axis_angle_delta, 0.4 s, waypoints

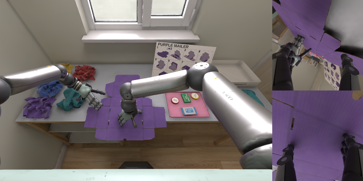R 453 38 781, 16 1 -99, -43 90 -6, 126, tips 0 -76 145, 23 74 146, 0 74 146, -23 74 146. L 550 231 842, -20 -76 -62, 93 6 -37, 126, tips 0 75 145, 23 -74 147, 0 -74 147, -23 -74 147. Base. Head 0 52. Camera 130 1 1481, 61 0 -79, 0 -100 0

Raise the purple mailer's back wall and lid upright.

right position: -0.3 0.0 -0.1; rotation: -0.10 -1.00 0.01 8.7; thumb: 0.0 0.1 0.0; index: 0.0 -0.1 0.0; middle: 0.0 -0.1 0.0; ring: 0.0 -0.1 0.0
left position: 0.0 -0.3 -3.0; rotation: -0.14 -0.36 0.92 0.1; thumb: 0.0 0.0 0.0
base: 0.0 0.0 0.0
head: -0.1 -0.1
